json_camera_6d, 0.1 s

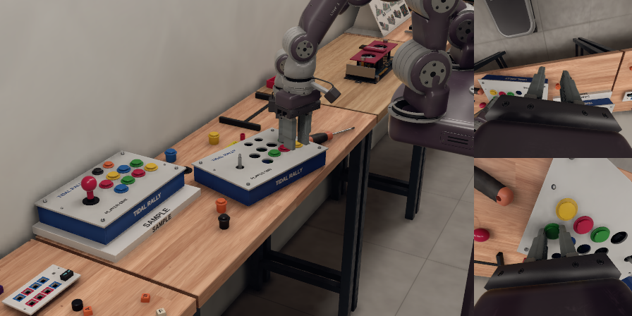R 135 -65 1968, 0 89 45, -8 45 -89, 26. L 134 -38 1529, 1 90 45, -76 29 -58, 32. Base. Camera 893, -1 -90 -44
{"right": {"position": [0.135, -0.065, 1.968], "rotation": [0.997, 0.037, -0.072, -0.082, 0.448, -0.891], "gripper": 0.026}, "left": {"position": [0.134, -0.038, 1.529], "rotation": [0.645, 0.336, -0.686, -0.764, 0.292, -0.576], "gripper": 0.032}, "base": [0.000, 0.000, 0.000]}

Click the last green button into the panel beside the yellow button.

{"right": {"position": [0.135, -0.066, 1.967], "rotation": [0.997, 0.040, -0.071, -0.082, 0.452, -0.888], "gripper": 0.041}, "left": {"position": [0.134, -0.038, 1.529], "rotation": [0.645, 0.336, -0.686, -0.764, 0.292, -0.575], "gripper": 0.032}, "base": [0.000, 0.000, 0.000]}
